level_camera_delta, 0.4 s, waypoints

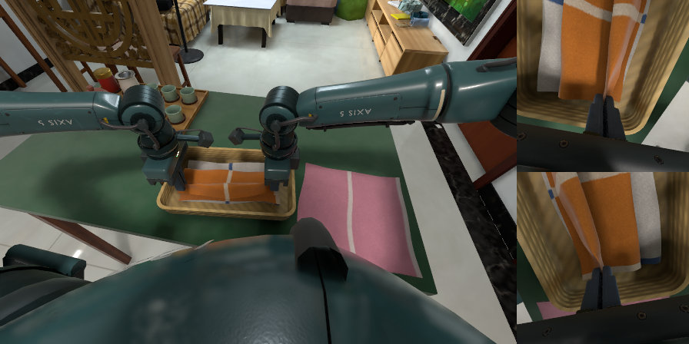R 38 417 288, 1 100 -1, 6 0 100, 2. L -186 415 287, 0 100 -1, -5 -1 -100, 3. Base. Head 12 52. Camera 456, 0 79 62, 100 0 0

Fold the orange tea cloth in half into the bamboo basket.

R500475510501500500502 L500470520500501500503 B500500500 E499500
